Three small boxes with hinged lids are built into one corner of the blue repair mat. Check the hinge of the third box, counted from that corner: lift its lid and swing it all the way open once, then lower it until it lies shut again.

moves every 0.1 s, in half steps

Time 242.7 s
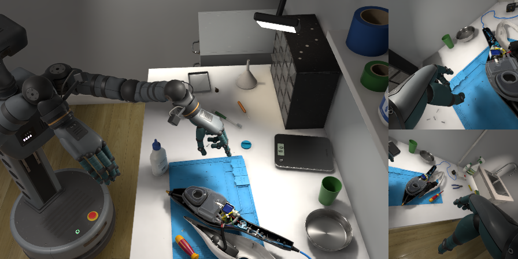C546 R436681395500600500582500443096t515488623i521606624m504606625r487607622l472604602e362671396 L506725440498599486402501518053t524480627i523394624m504431620r488446612l478460592e442710495

Lt491530497m500465505r500454510l493440513
Lt495517496i499500500m500487499r500481499l500468496
Lm500495499r500488498l503489495
Ll502493496
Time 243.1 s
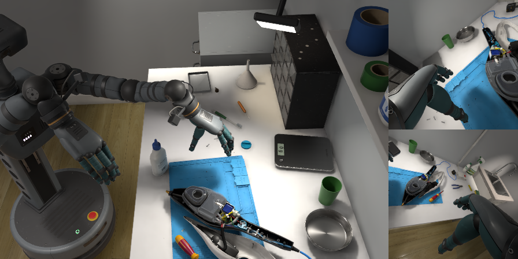C546 R436681395500600500582500443096t515488623i521606624m504606625r487607622l472604602e362671396 L506725440498599486402501518096t515511623i521394624m504394626r488398622l472403606e442710495

Lr500495499
Ll499494497
hold
hold
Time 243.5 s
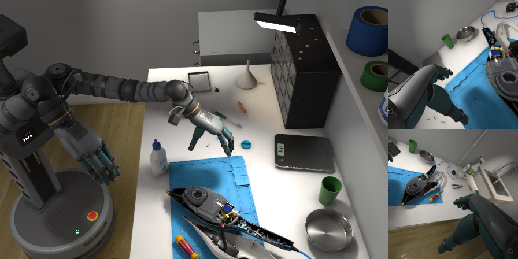C546 R436681395500600500582500443096t515488623i521606624m504606625r487607622l472604602e362671396 L506725440498599486402501518096t515513623i521394624m504394625r488393622l472397603e442710495

hold
hold
hold
hold
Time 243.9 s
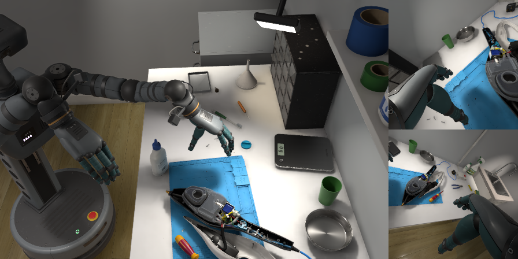C546 R436681395500600500582500443096t515488623i521606624m504606625r487607622l472604602e362671396 L506725440498599486402501518096t515513623i521394624m504394625r488393622l472396602e442710495

hold
hold
hold
hold
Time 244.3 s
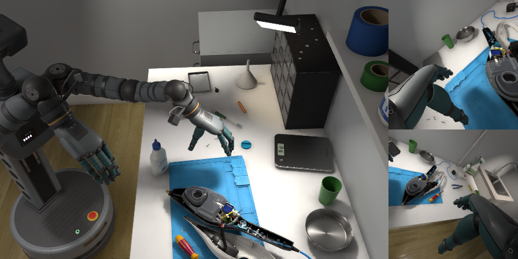C546 R436681395500600500582500443096t515488623i521606624m504606625r487607622l472604602e362671396 L506725440498599486402501518096t515513623i521394624m504394625r488393622l472396602e442710495

done
